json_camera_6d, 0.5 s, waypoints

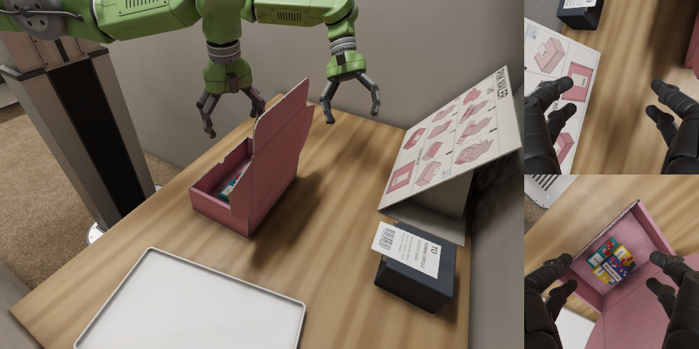R -64 -118 608, 3 67 75, 94 -27 21, 89, tips 18 -53 146, 18 52 147, -18 52 146, -18 -53 147. L 225 -150 677, 16 98 10, -89 10 45, 90, tips 18 53 147, 18 -53 146, -18 -53 147, -18 53 146. Base. Camera 1318, 3 -73 -68
{"right": {"position": [-0.064, -0.118, 0.608], "rotation": [-0.337, -0.696, 0.634, 0.941, -0.269, 0.206], "gripper": 0.089, "thumb": [0.018, -0.053, 0.146], "index": [0.018, 0.052, 0.147], "middle": [-0.018, 0.052, 0.146], "ring": [-0.018, -0.053, 0.147]}, "left": {"position": [0.225, -0.150, 0.677], "rotation": [-0.430, 0.166, -0.887, -0.888, 0.098, 0.449], "gripper": 0.090, "thumb": [0.018, 0.053, 0.147], "index": [0.018, -0.053, 0.146], "middle": [-0.018, -0.053, 0.147], "ring": [-0.018, 0.053, 0.146]}, "base": [0.000, 0.000, 0.000]}

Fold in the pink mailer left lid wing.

{"right": {"position": [-0.099, -0.015, 0.575], "rotation": [0.202, -0.787, 0.583, 0.977, 0.121, -0.175], "gripper": 0.090, "thumb": [0.018, -0.053, 0.146], "index": [0.018, 0.053, 0.146], "middle": [-0.018, 0.053, 0.146], "ring": [-0.018, -0.053, 0.146]}, "left": {"position": [0.225, -0.150, 0.677], "rotation": [-0.430, 0.166, -0.888, -0.888, 0.098, 0.449], "gripper": 0.090, "thumb": [0.018, 0.053, 0.146], "index": [0.018, -0.053, 0.146], "middle": [-0.018, -0.053, 0.147], "ring": [-0.018, 0.053, 0.146]}, "base": [0.000, 0.000, 0.000]}
